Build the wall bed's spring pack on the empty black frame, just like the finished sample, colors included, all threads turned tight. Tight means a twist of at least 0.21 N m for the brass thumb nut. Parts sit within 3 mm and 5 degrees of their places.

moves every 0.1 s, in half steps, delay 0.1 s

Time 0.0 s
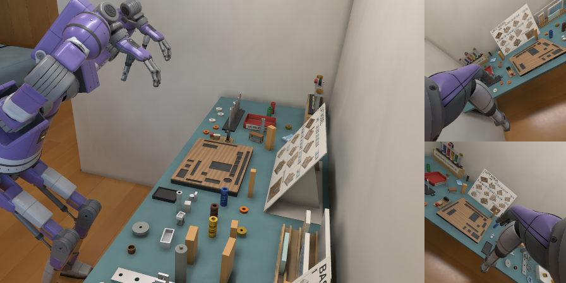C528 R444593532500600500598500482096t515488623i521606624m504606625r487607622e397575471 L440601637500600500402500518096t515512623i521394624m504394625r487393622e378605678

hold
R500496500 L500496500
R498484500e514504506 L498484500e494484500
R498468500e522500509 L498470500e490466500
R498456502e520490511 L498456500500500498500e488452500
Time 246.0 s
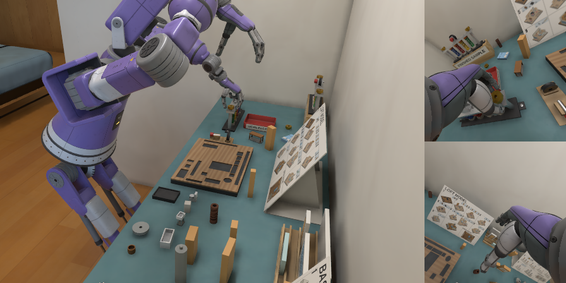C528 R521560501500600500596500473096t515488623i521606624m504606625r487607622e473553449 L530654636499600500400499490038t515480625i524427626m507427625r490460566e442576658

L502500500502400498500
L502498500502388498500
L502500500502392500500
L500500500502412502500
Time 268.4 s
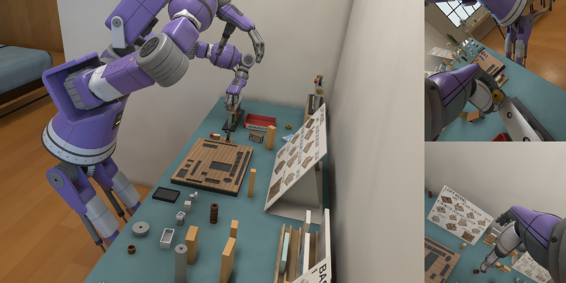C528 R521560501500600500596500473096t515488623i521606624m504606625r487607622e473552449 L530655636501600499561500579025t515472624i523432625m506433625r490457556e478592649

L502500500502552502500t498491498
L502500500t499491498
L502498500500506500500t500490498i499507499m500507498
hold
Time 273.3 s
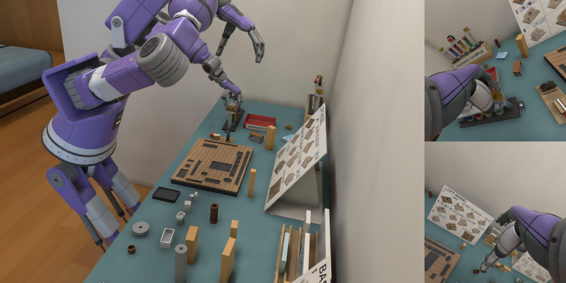C528 R521560501500600500596500473096t515488623i521606624m504606625r487607622e473553449 L530655636499600500401499511023t517473624i524435625m505435624r490460559e445568657

L502498504500544500500t499479493i498511497m501509497e502506502
L502498504500546498500t499481494m500508497r500499498
L502498504500548498500r500499498
L504500502500548500500t498483495i498511497m500508497
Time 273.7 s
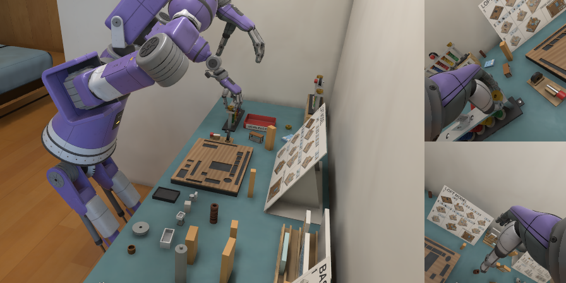C528 R521560501500600500596500473096t515488623i521606624m504606625r487607622e473552449 L530655636500600501410500543024t517473624i524434625m506435625r490458557e445572657

L504500502498554500500r500499499
L504498502498574500500t498480494i498512497m500509497
L504498502500594500500t498476492i498513496m500510496r500499500
L504498502500606500500t498475492i498515496m500511496
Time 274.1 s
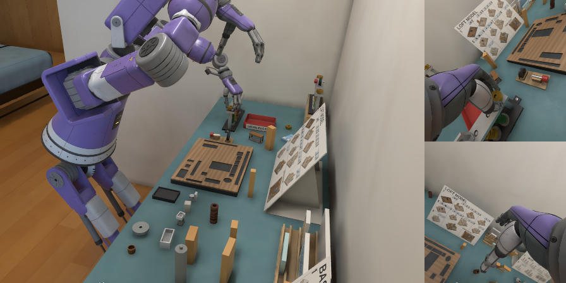C528 R521560501500600500596500473096t515488623i521606624m504606625r487607622e473552449 L530655636500600501442499582024t517473624i524435625m506435625r490457556e450581658

L504498502498612500500i498514495
L504498500498614500500t498476492
L504498500500610500500t498478493m499510496
L504498500500610500500t498480493i498513496
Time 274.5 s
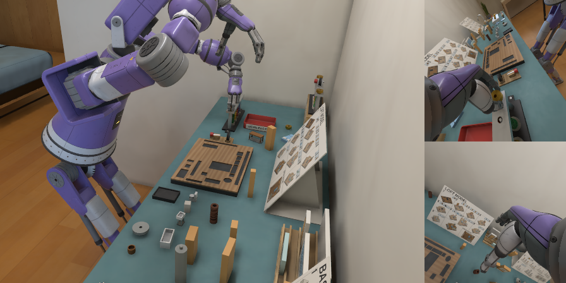C528 R521560501500600500596500473096t515488623i521606624m504606625r487607622e473552449 L529655636500600500519500598023t516473624i524435625m506434625r490457556e468589653

L504500500500606500500t499480494
L504498498500588500500e557512468
L504498498502566500500
L504498498502536500500
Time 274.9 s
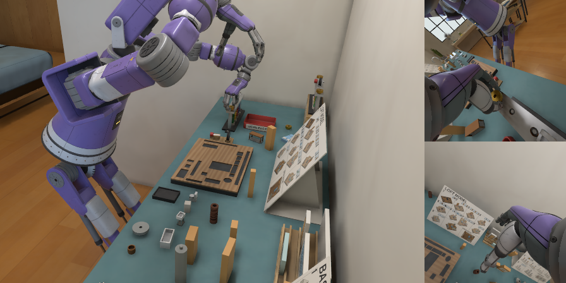C528 R521560501500600500596500473096t515488623i521606624m504606625r487607622e473553449 L529656637500600500574500567023t515473624i524435625m506434625r490457556e480592647

L504498498
hold
hold
L504498498500498500500t500489497i499506498m500505498
L504498498500496500500t500501500i500501500m500501500
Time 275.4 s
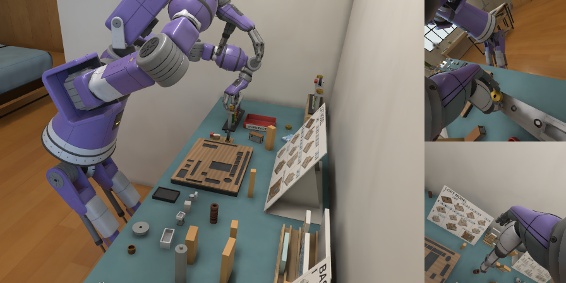C528 R521560501500600500596500473096t515488623i521606624m504606625r487607622e473553449 L530656637500600500577500564024t515473624i524435625m506434625r490457556e481592647

L504498498500494500500i500499500m500499500
L504498498500488500500t500502500i500499500m500499500
L502498500500472500500t500502500i500498500m500498500
L500500500500452500500t500503500i500498500m500497500
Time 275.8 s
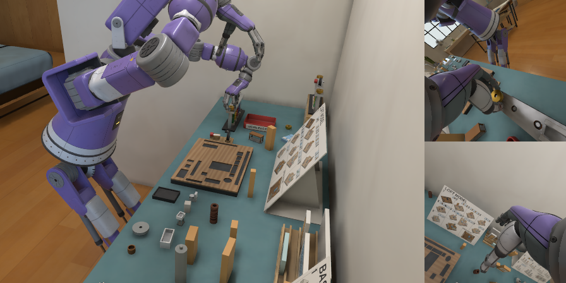C528 R521560501500600500596500473096t515488623i521606624m504606625r487607622e473553449 L530655636500600501570500572028t515475624i525432626m506432625r490457556e480592647

L500500500498424500500t500505500i499494500m500494500r500502504
L500500500498402500500i499495500m500496500r500501505
L500498500500390500500r500501505
L498498500500390500500r500501505
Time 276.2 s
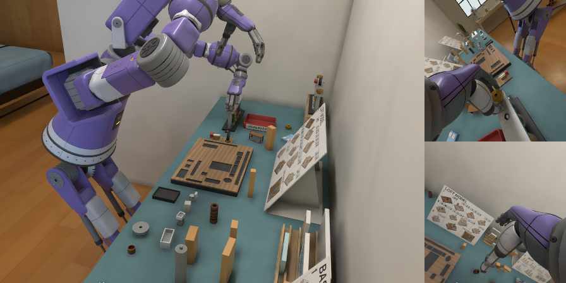C528 R521560501500600500596500473096t515488623i521606624m504606625r487607622e473553449 L530655636499600501502499600038t515479624i524426626m506427625r490458561e468589654

L498498500498390498500r500501505
L498500500498390498500r500501504
L498500500500396498500e420464513
L500500500500400500500
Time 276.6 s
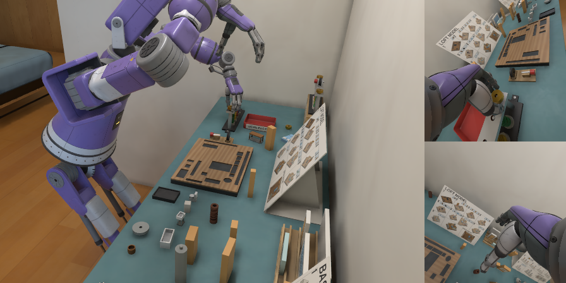C528 R521560501500600500596500473096t515488623i521606624m504606625r487607622e473553449 L530656637499600501432499573038t515480624i524426626m506427625r490459565e450581658

L500498498498416498500
L500498498500438498500e476464499
L500500498500450498500
L500500498500452498500
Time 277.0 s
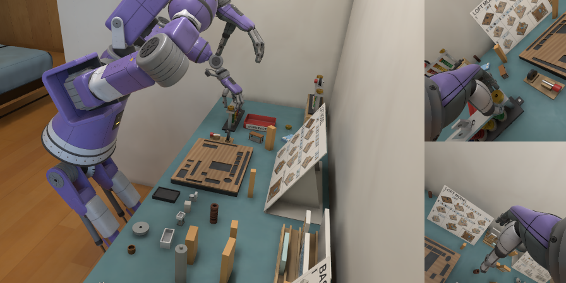C528 R521559501500600500596500473096t515488623i521606624m504606625r487607622e473552449 L530655637500600500408499539038t515480624i524426626m506427625r490459566e444573658

L498502498500454500500
L500500496498452500500e502484496
L500500498498450500500
L502498502500446500500
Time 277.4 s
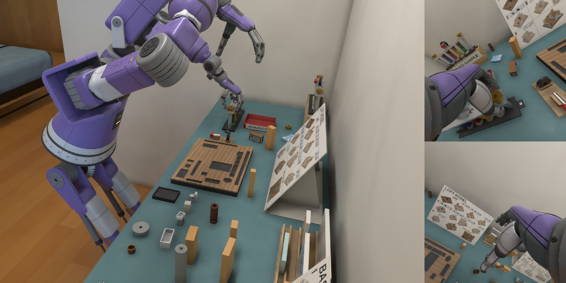C528 R521560501500600500596500473096t515488623i521606624m504606625r487607622e473553449 L530656636499600500400499506038t515480624i524426626m506427625r490459566e444570657

L502498502502446500500
L502500500502430500500
L500502500500408500500
L502500500500392498500
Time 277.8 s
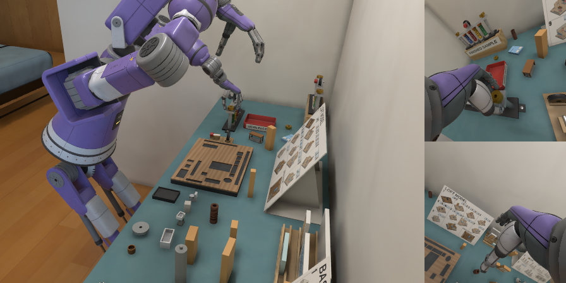C528 R521560501500600500596500473096t515488623i521606624m504606625r487607622e473553449 L530655636500600499414499448038t515480624i524426626m506427625r490459566e447575658

L502498500502388500500
L500500498502404500500
L500500498502428502500t500499500i500502500m501501500
L500500500500458502500t500495500i500506500m501505500
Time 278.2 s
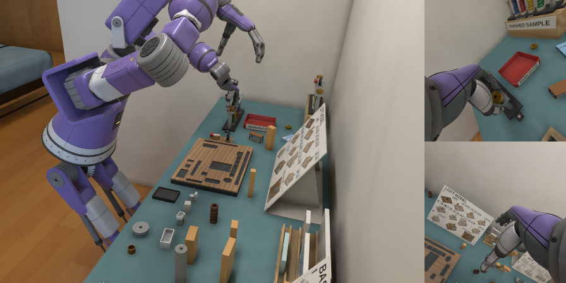C528 R521560501500600500596500473096t515488623i521606624m504606625r487607622e473553449 L530655636501600500457500410038t515480624i524427626m506427625r490459566e460584656

L500502500500486502500
L498502500500502502500t500496500i500506500m500505500
L498502500500508502500t500496500i500505500m500505500
L500500500500522500500t500495499i499504499m500503499
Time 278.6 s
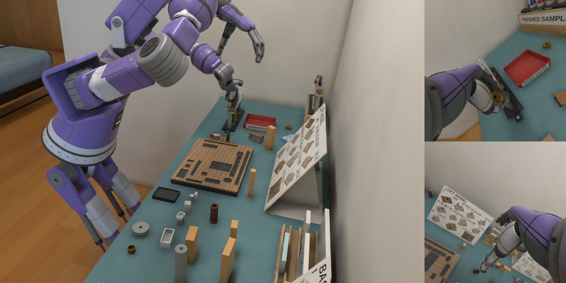C528 R521560501500600500596500473096t515488623i521606624m504606625r487607622e473553449 L530655636500600500459500409026t516475624i524434626m507434626r490459566e461585656

L500500500500540500500t501480494i498509497m499509496r500500498
L500500500500566500500t503466487i498516494m499515493r500500497e446472512
L498500502500592500500t503463483i498517493m499516492
L498500502498606500500t503463483i498518493m499518492r500500497
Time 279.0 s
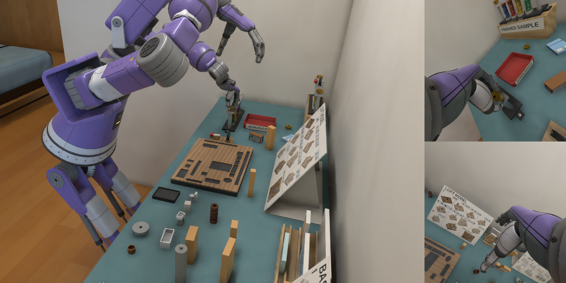C528 R521560501500600500596500473096t515488623i521606624m504606625r487607622e473553449 L530655636499600500418500442021t517472624i524437624m506435624r490459563e452579658

L498500502498608500500t502464484i497517494m499517493r500500497e440458502
L500500504500592498500t501466486i497517494
L500500504500566498500t500470488i498515495m501515494r500499497
L500500504500550498500t498474491i499512496m501512496
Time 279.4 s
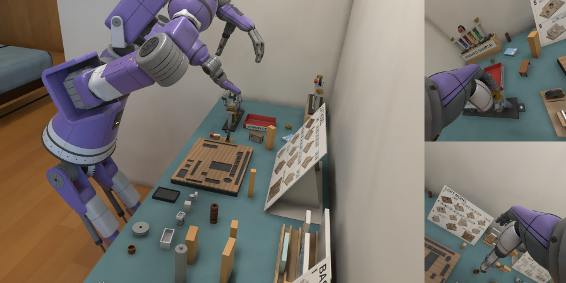C528 R521560501500600500596500473096t515488623i521606624m504606625r487607622e473552449 L530655636499600500400499494021t518472624i523437625m505436624r490459560e444572657

L500500504498544500500t497478493i499510497m501510497r500499497
L500500504498542500500t496481494i499509498m500509497
L502500506500542500500t496485495i499507498m500507497r500499498
L502500506500544498500t496487496i499506498m500506497e498524504
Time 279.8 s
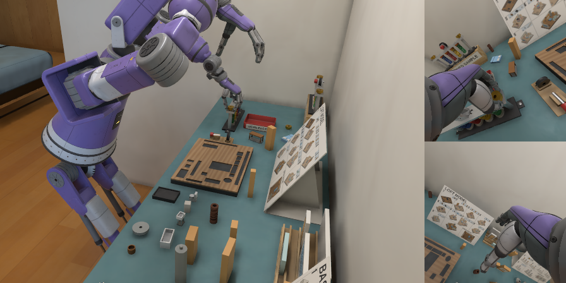C528 R521560501500600500596500473096t515488623i521606624m504606625r487607622e473552449 L530655636499600500403499525022t517473624i524437625m507435625r490458557e446568656

L502500504500546498500t496489497i499505499m499506498r500499499
L502500504500548500500t497486496i498506498m499507497
L504500504500550500500t498479493i498510497m499511496
L504500504500568500500t498475492i498512496m500512495
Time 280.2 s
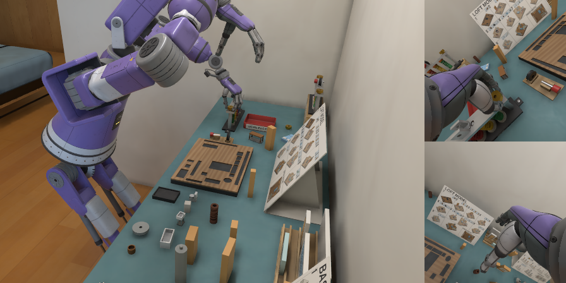C528 R521560501500600500596500473096t515488623i521606624m504606625r487607622e473553449 L529655636500600500417500556022t517473624i524436625m506435625r490457556e445576658

L504500504500590500500t498473490i498513496m500513495
L504500504500604500500
L506500504498610500500t498475491i498512496
L506500502498612500500t498477492i498511496m499512495
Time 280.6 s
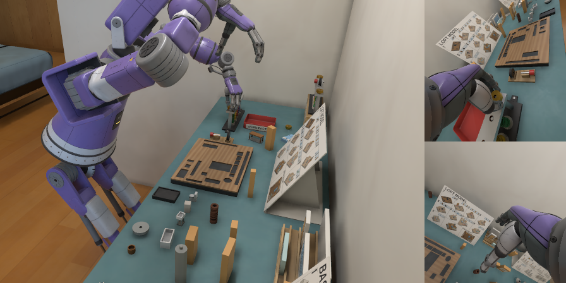C528 R521560501500600500596500473096t515488623i521606624m504606625r487607622e473553449 L529656636500600500473500596022t516472624i524436625m507434625r490457556e458585657

L506500502500610498500t497479493i498510497m499511496
L506500500500614498500t497481494i498509497
L506500500500612500500t497483494m499510496
L506500498500596502500t497484495i498509497e567514462
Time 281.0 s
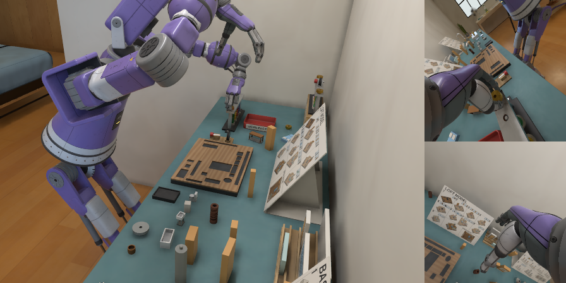C528 R521560501500600500596500473096t515488623i521606624m504606625r487607622e473553449 L529656637500600499558500581022t516472624i524436625m506434625r490457556e475592650

L506500498502574500500
L506498498502544500500t497481494i498510497m500511496
Lt498477492i498513496m500513495
Lt498475491m500514495
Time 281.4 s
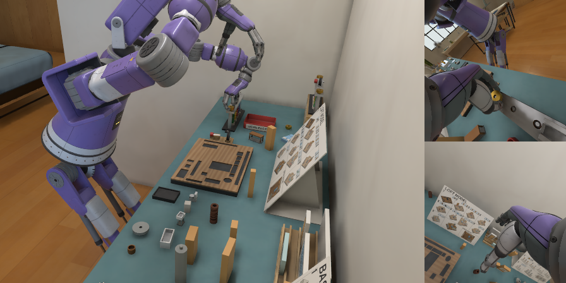C528 R521560501500600500596500473096t515488623i521606624m504606625r487607622e473553449 L529656637500600500577500564022t516472624i524436625m506434625r490457556e482592646

hold
Lt497478492i498512496m499513495
Lt499490497i499505498m500506498
L504500498500496498500t500501500i500499500m500500499
L504500496500494498500m500499500
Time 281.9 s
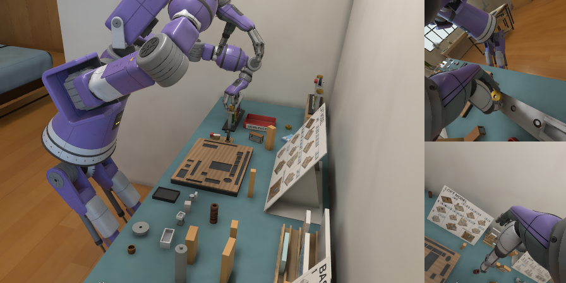C528 R521560501500600500596500473096t515488623i521606624m504606625r487607622e473553449 L530656637500600500577500564023t517472624i524435625m507433625r490457556e481592647

L504500498498492500500t500502500i500499500m500499500
L504500498498480500500t499502500i500498500m500498500
L502500498500460500500t499504500i500497500m500497500
L500500500500434500500t499506501i499494500m500494500r500502504
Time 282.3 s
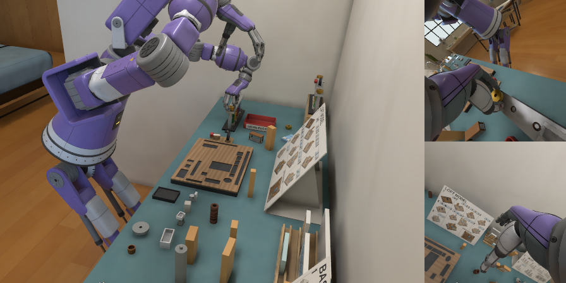C528 R521560501500600500596500473096t515488623i521606624m504606625r487607622e473553449 L530656636500600500565500576029t517475624i524431625m507430625r490457556e479592648

L500500500500412500500i499494500m500496500r500503506
L500498500500398500500t499503500i499496500r500503507
L498498500500394500500t499501500i500499500r500501506
L498498500500394498500i500501500
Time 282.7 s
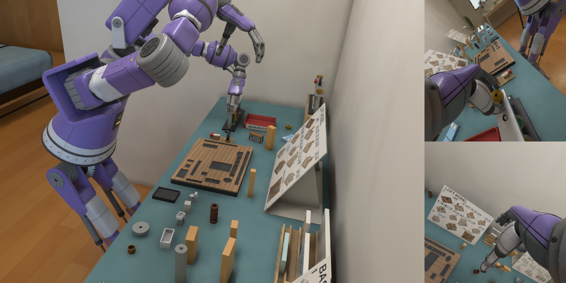C528 R521560501500600500596500473096t515488623i521606624m504606625r487607622e473553449 L530656636499600501503499600039t516479624i523426625m507426625r490460563e465588654

L498500500498394498500r500499503
L498500500498394498500e413468519
L498500502500394500500r500500501
L500498500500408498500
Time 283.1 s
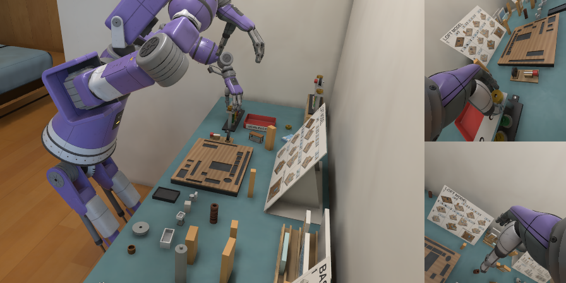C528 R521559501500600500596500473096t515488623i521606624m504606625r487607622e473552449 L530655637499600501432499574038t515480624i523427625m507426625r490460566e448581658

L498502498500428498500
L500498498500440498500
L500500500500444498500e502446490
L500500498498448498500
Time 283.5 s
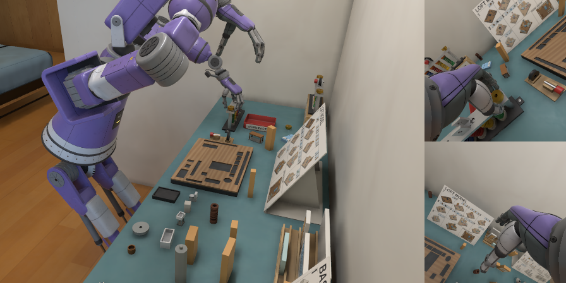C528 R521560501500600500596500473096t515488623i521606624m504606625r487607622e473552449 L530656637500600501406499534038t515480624i523427625m507426625r490460566e444571657

L500500496498452500500t500499500i500501500
L502496498498468500500t500495500i500505500m500506500
L502498502500488498500m500510500
L502500502500502498500t500495500i500505500m500505500
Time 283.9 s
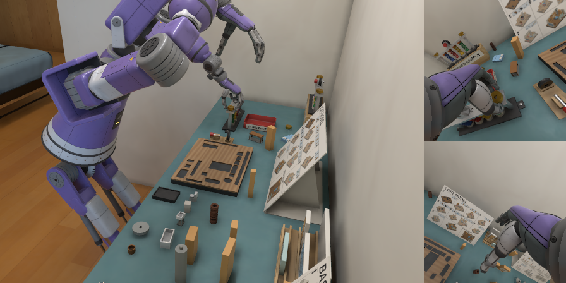C528 R521560501500600500596500473096t515488623i521606624m504606625r487607622e473552449 L530655636500600500401500513030t515477625i523431625m507433625r490460566e445567656

L500500500500506500500t499500500i500505500m500505500
L500502500500516502500t500494498i500503499m500501499
L500502502500530500500t501480495i499508498m499508497r500500497e500510502
L500502502500542500500t503468488i498513495m499513494e490536508
